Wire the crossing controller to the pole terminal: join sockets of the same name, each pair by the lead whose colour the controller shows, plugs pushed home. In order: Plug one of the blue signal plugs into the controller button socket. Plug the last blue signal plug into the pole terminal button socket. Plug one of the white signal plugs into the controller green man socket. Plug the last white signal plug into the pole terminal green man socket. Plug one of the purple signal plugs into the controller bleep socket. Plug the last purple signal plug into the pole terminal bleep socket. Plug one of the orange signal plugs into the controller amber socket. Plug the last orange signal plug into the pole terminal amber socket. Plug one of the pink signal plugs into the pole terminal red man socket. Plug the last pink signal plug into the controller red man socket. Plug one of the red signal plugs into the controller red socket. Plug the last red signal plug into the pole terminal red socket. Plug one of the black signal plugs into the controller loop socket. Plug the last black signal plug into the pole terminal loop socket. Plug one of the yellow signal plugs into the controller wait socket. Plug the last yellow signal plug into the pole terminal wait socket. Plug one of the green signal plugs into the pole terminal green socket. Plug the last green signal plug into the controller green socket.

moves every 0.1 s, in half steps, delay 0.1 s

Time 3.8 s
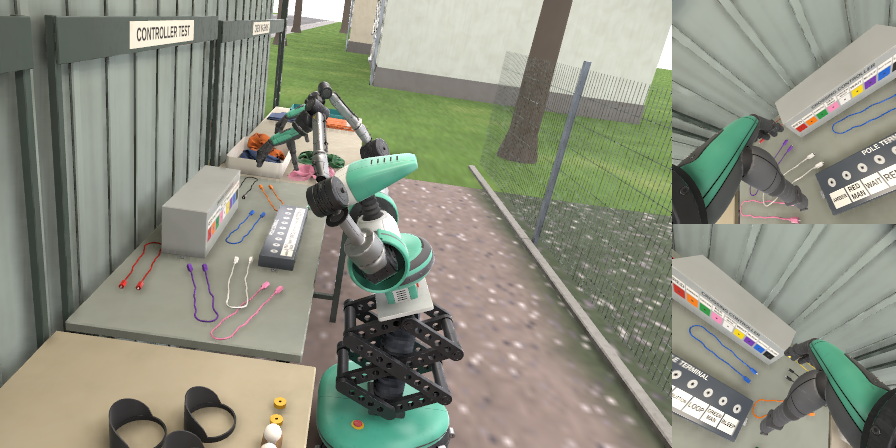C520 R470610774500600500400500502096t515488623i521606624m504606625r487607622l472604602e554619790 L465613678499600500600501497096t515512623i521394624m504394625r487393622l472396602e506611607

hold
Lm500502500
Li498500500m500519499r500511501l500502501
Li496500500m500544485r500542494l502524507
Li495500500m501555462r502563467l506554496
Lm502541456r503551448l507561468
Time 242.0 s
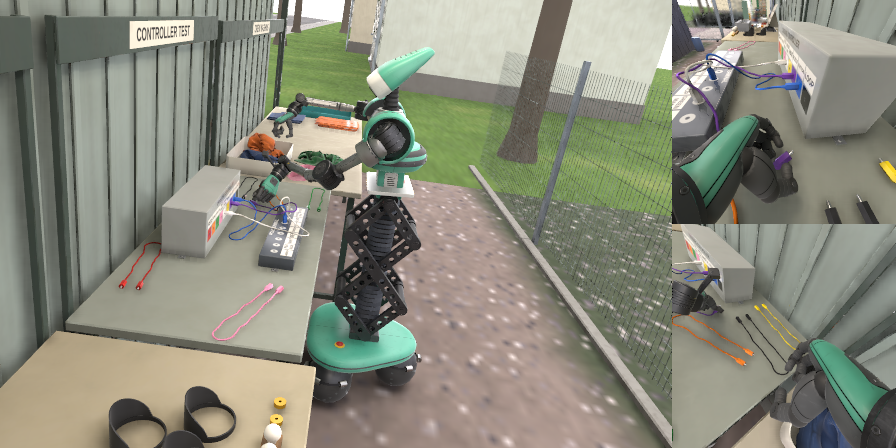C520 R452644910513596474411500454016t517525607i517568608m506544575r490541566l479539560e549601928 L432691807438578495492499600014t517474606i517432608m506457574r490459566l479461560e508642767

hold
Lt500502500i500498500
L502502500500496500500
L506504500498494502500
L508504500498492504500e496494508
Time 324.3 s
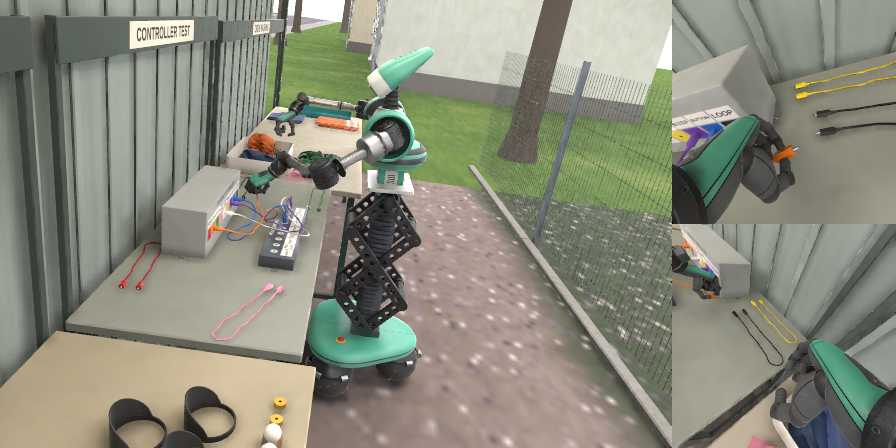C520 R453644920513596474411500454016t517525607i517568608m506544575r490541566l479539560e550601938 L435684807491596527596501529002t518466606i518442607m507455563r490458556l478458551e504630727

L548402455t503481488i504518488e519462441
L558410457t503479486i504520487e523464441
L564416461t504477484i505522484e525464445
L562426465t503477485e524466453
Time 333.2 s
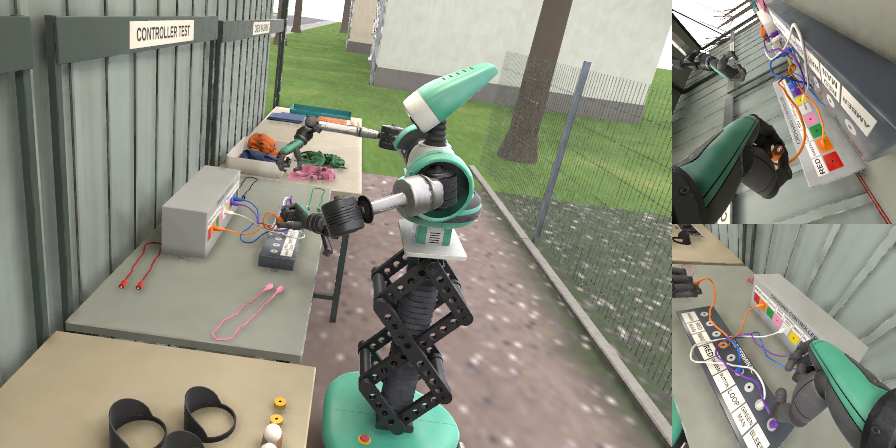C520 R471644767514596474412500453016t517525607i517568608m506544575r490541566l479539560e568601787 L467662673402521496505507400000t517459606i519450608m507454562r490457556l478458551e516612575

hold
hold
hold
L498496498504496498500
L494492498510492494500
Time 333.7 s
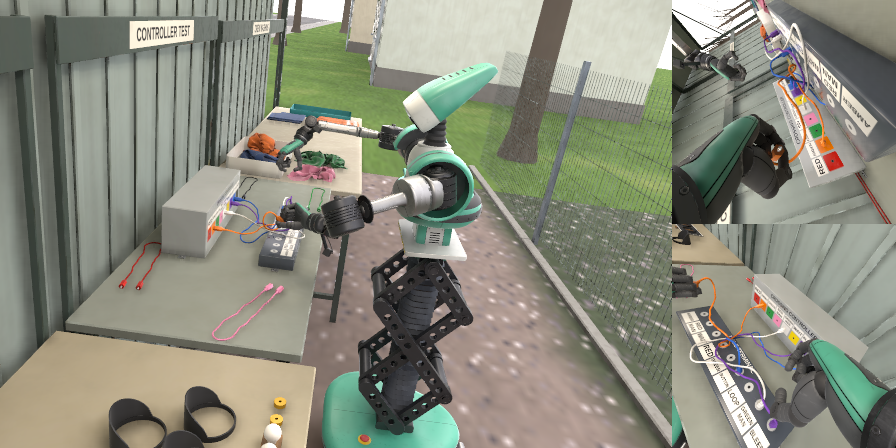C520 R471644767514596474412500453016t517525607i517568608m506544575r490541566l479539560e568601787 L466662673402521496506507400000t517459606i519450608m507454562r490457556l478458551e516612575

L490490498517484485500
L486490497525476479500
L482492497531470475500
L478492497535466473500e497516516
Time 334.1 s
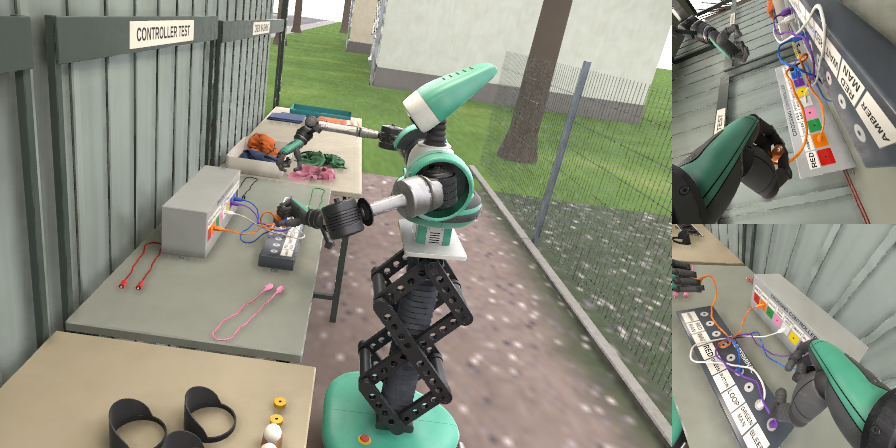C520 R471644767514596474412500453016t517525607i517568608m506544575r490541566l479539560e568601787 L464660672407533487520519404000t517459606i519450608m507454562r490457556l478458551e516614575

L474494495535466471500
L470494493535466471500
L468496491535466471500
L466498489535466473500
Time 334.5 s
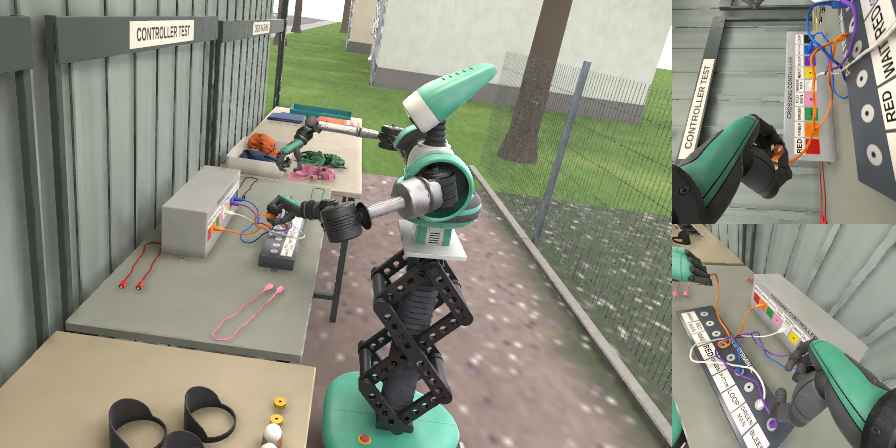C520 R471644768514596474412500453016t517525607i517568608m506544575r490541566l479539560e568601787 L459660670421556477548535420000t517459606i519450608m507454562r490457556l478458551e516618579

L463502487535466473500e499510514
L461504488535466473500
L460506490537468471500
L459510488537466471500
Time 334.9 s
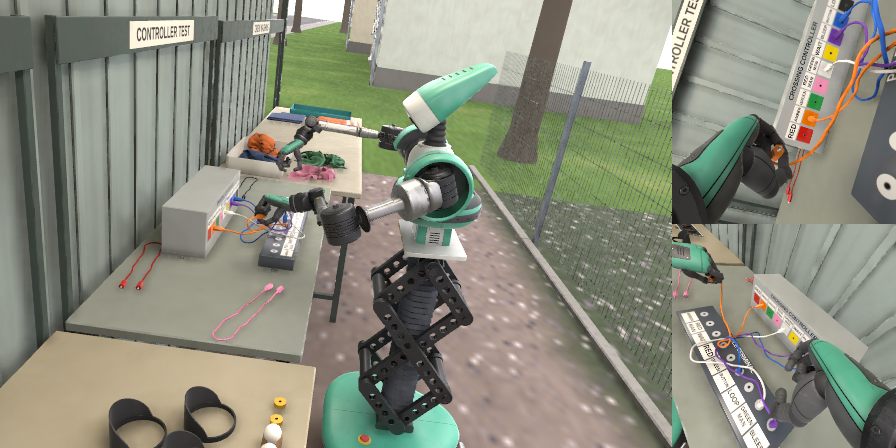C520 R471644768514596474412500453016t517525607i517568608m506544575r490541566l479539560e568601787 L451662668444580478576539448000t517459606i519450608m507454562r490457556l478458551e516621582

L461512486535466473500
L463516485535466473500
L463520485535466473500e499508516
L465522487535466471500
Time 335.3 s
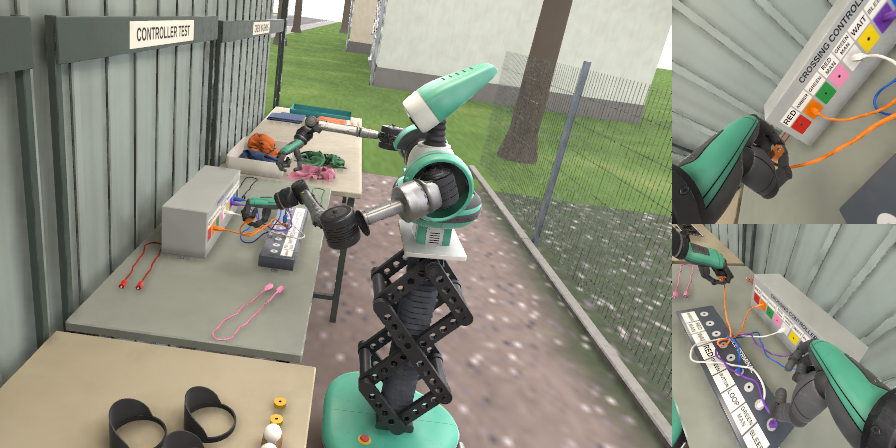C520 R471644767514596474412500453016t517525607i517568608m506544575r490541566l479539560e568601787 L444665666463592488591533475000t517459606i519450608m507454562r490457556l478458551e516624585

L467526487535468473500t504480486i505518484
L471532487535468473500
L476538489535466473500t503481487i504517485
L480544489533468473500t504480486i505518484
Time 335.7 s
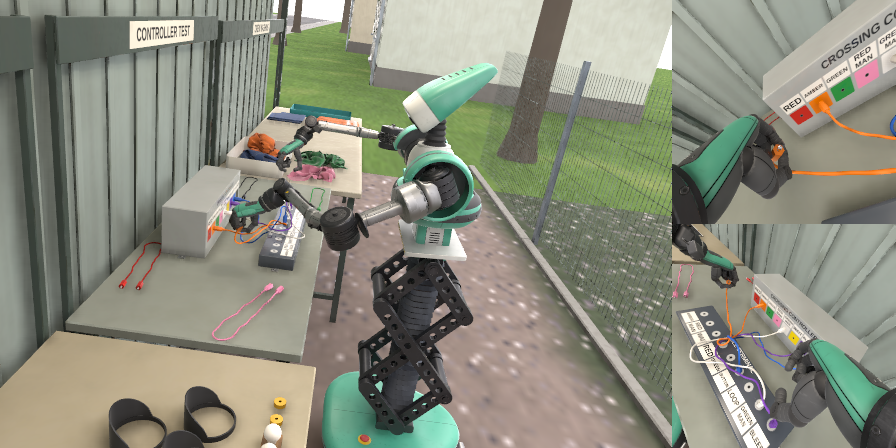C520 R471644767514596474412500453016t517525607i517568608m506544575r490541566l479539560e568601787 L439671664484599506599515504000t517459606i519450608m507454562r490457556l478458551e516626588

L484562493525476479500t503481487i504517485
L490578494516484487500
L496568498t504480486i505518484
L498548498t504478484i505520482e504510506
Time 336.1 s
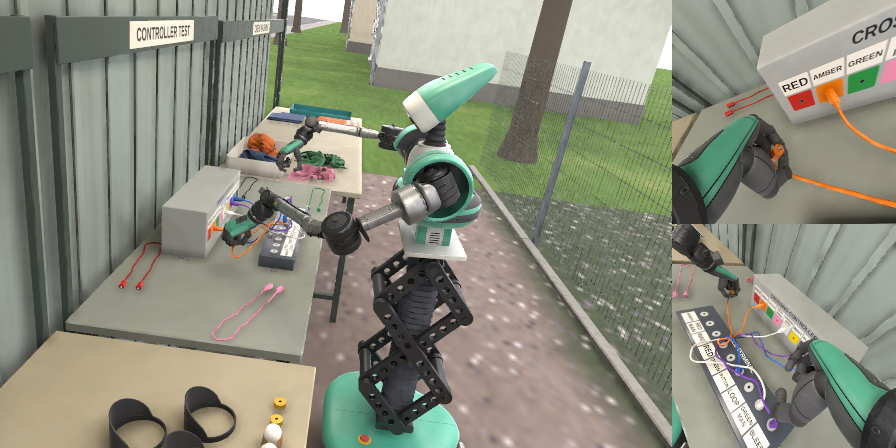C520 R471644767514596474412500453016t517525607i517568608m506544575r490541566l479539560e568601787 L436685663496598520598499521000t517459606i519450608m507454562r490457556l478458551e518631593

L500530500t505476481i506522479e502504502
L500526498t504479485i505519483
L502528500t503481487i504517485
L500532498
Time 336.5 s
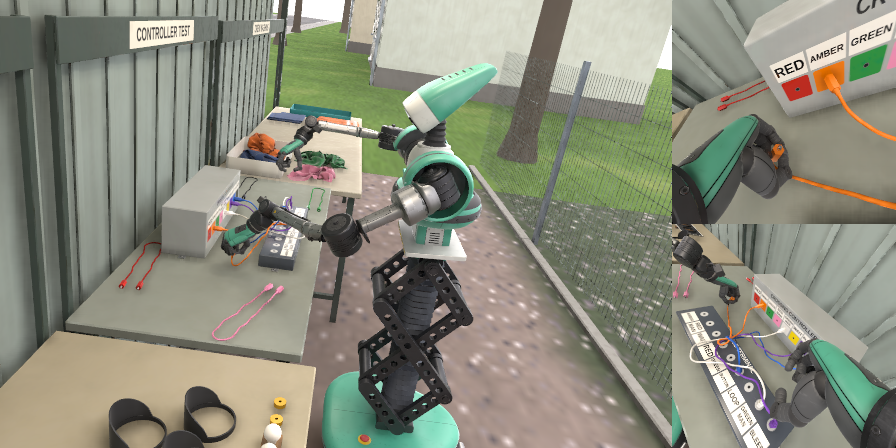C520 R471644767514596474412500453016t517525607i517568608m506544575r490541566l479539560e568601787 L436692663496598520598500521000t517459606i519450608m507454562r490457556l478458551e519633594

L500530500
L500526500
L502514500
hold
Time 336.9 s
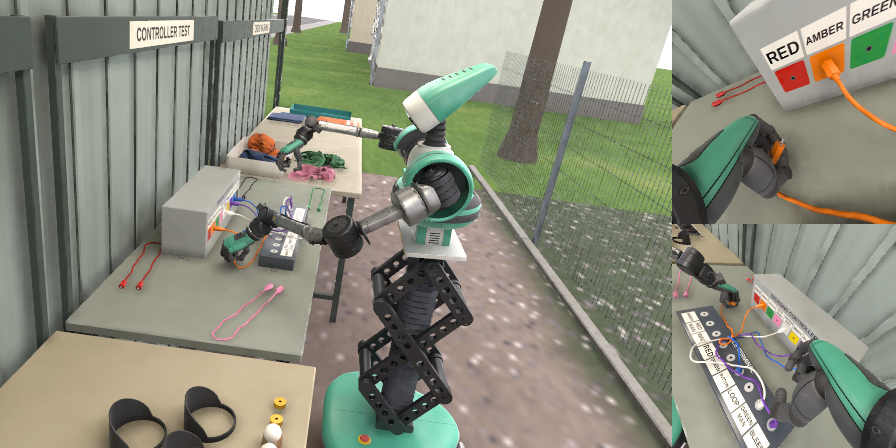C520 R471644767514596474412500453016t517525607i517568608m506544575r490541566l479539560e568601787 L436698663496598520598500521000t517459606i519450608m507454562r490457556l478458551e520635596

hold
hold
L500500500502500500500t503482488i504516486
L500500502t501493495i501504493m500500502r500502502l500501501
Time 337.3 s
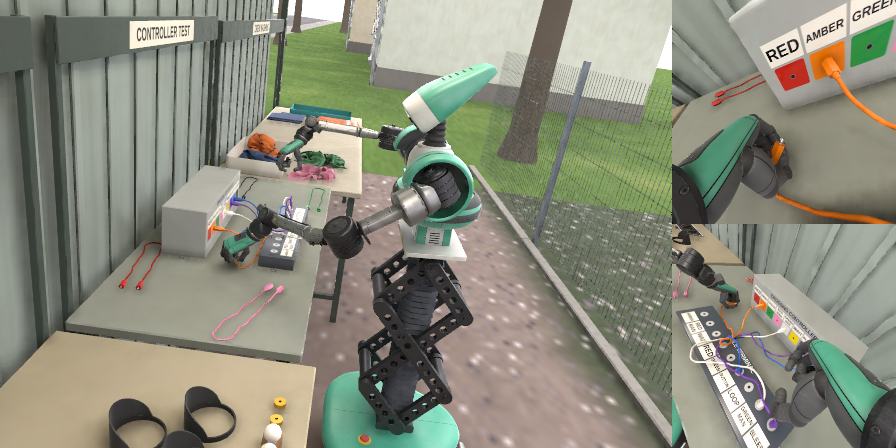C520 R471644767514596474412500453016t517525607i517568608m506544575r490541566l479539560e568601787 L436698663496598521598500521000t517459606i519450608m507454561r490457556l478458551e520635596

Lt500511500i498485499m500501506r500502504l501502505
Lt499522501i497474500m500502511r500502509l501503507
Lt497524502i497475500m500502509l501502507
Lt498518501i498482499m499500508r500501505
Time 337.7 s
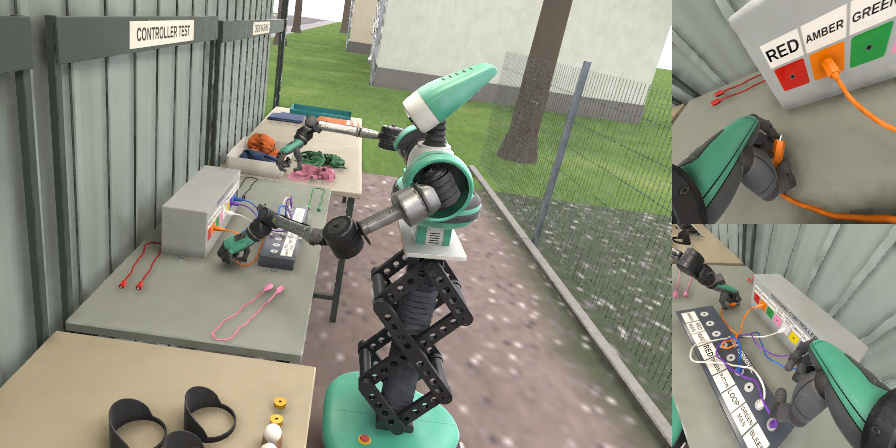C520 R471644767514596474412500453016t517525607i517568608m506544575r490541566l479539560e568601787 L436698663496598521598500521021t516477607i517427608m507456571r490459564l479461557e520636596

L500498500t499506499i499495499m500500504l500500502
Lt501501499i500501500r500500501
L500496500t501498499
L500496498
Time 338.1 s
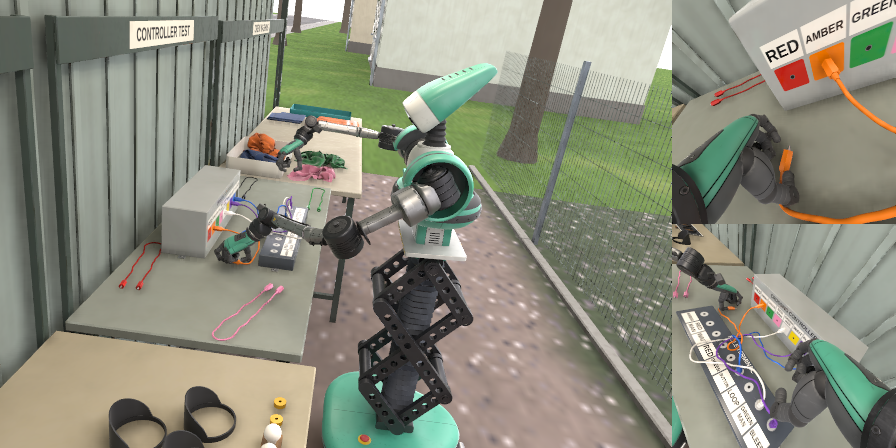C520 R471644767514596474412500453016t517525607i517568608m506544575r490541566l479539560e568601787 L436698663496598521598500521028t516483607i516423607m507456574r490460566l479461559e520635596

hold
hold
hold
L500488502
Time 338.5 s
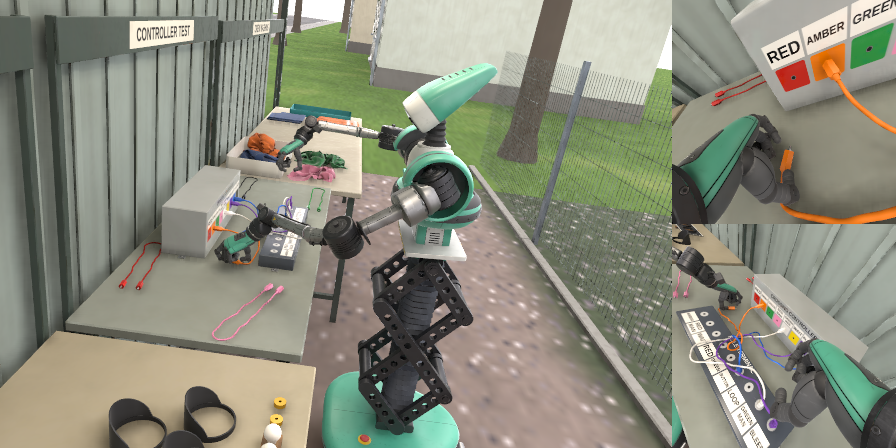C520 R471644767514596474412500453016t517525607i517568608m506544575r490541566l479539560e568601787 L436698663496598521598500521027t516482606i516424608m507456575r490460566l479461559e520635596

L502476500
L504458496
L508446492498502502500
L512438488e495480468
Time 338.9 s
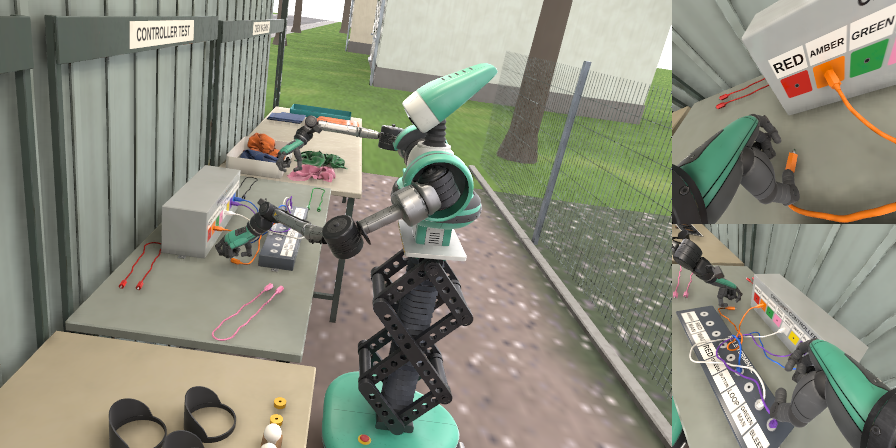C520 R471644768514596474412500453016t517525607i517568608m506544575r490541566l479539560e568601787 L437690662495598520598500521027t516482606i516424608m507456575r490460566l479461559e520634593

L513438483500500500500t500498500i500503500e495478466
L513438481t501495500i501505500
L513442483
L510452488i501505500
